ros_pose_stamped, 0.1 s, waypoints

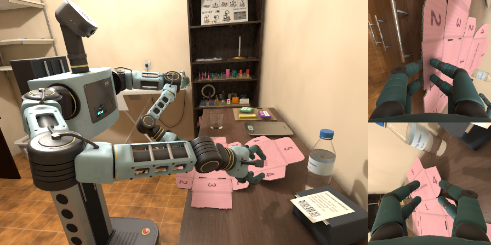R 677 -181 912, 65 57 -49, -12 -56 -82, 35, tips 19 -26 131, 19 25 131, -19 25 131, -19 -26 131. L 423 50 809, 73 1 -68, 68 1 73, 0, tips 19 8 129, 19 -9 130, -19 -9 130, -19 8 129. Base. Camera 566 -741 1270, -16 92 -36, 99 15 -7
right_pose: {position: {x: 0.6773, y: -0.1806, z: 0.9115}, orientation: {x: -0.836, y: 0.216, z: -0.284, w: 0.417}}
right_gripper: {position: 0.0345}
right_thumb: {thumb_x: 0.0186, thumb_y: -0.0256, thumb_z: 0.1312}
right_index: {index_x: 0.0186, index_y: 0.0252, index_z: 0.1315}
right_middle: {middle_x: -0.0186, middle_y: 0.0251, middle_z: 0.1313}
right_ring: {ring_x: -0.0186, ring_y: -0.0256, ring_z: 0.1313}
left_pose: {position: {x: 0.4230, y: 0.0501, z: 0.8086}, orientation: {x: 0.645, y: 0.651, z: 0.285, w: 0.282}}
left_gripper: {position: 0.0004}
left_thumb: {thumb_x: 0.0186, thumb_y: 0.0077, thumb_z: 0.1285}
left_index: {index_x: 0.0186, index_y: -0.0089, index_z: 0.1305}
left_middle: {middle_x: -0.0186, middle_y: -0.0091, middle_z: 0.1302}
left_ring: {ring_x: -0.0186, ring_y: 0.0078, ring_z: 0.1287}
base: {forward: 0.0000, left: 0.0000, turn_left: 0.000}

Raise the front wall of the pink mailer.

right_pose: {position: {x: 0.6862, y: -0.1982, z: 0.9100}, orientation: {x: -0.813, y: 0.236, z: -0.299, w: 0.440}}
right_gripper: {position: 0.0340}
right_thumb: {thumb_x: 0.0186, thumb_y: -0.0241, thumb_z: 0.1311}
right_index: {index_x: 0.0186, index_y: 0.0247, index_z: 0.1314}
right_middle: {middle_x: -0.0186, middle_y: 0.0254, middle_z: 0.1314}
right_ring: {ring_x: -0.0186, ring_y: -0.0250, ring_z: 0.1312}
left_pose: {position: {x: 0.4229, y: 0.0501, z: 0.8054}, orientation: {x: 0.649, y: 0.653, z: 0.277, w: 0.274}}
left_gripper: {position: 0.0000}
left_thumb: {thumb_x: 0.0186, thumb_y: -0.0006, thumb_z: 0.1252}
left_index: {index_x: 0.0186, index_y: 0.0074, index_z: 0.1219}
left_middle: {middle_x: -0.0186, middle_y: 0.0074, middle_z: 0.1217}
left_ring: {ring_x: -0.0186, ring_y: -0.0094, ring_z: 0.1205}
base: {forward: 0.0001, left: -0.0003, turn_left: 0.000}
